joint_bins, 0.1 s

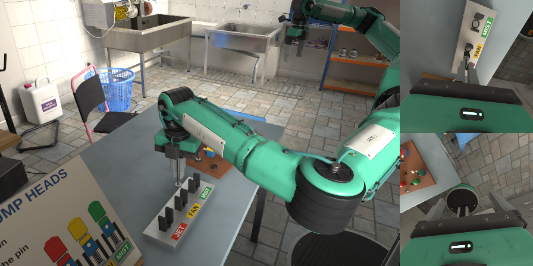R joints 113 39 -91 101 -70 100 -116, 549 -170 317, 0 0 -100, 0 -100 0, 110. L joints 118 88 -114 97 92 -94 -59, 474 610 154, 0 -1 -100, -93 -38 0, 7. Torso joints 550. Camera 30 1045 642, 56 -66 -50, -75 -66 3

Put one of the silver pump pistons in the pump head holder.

128 128 128 128 128 128 128 255 127 131 131 121 126 126 111 15 128
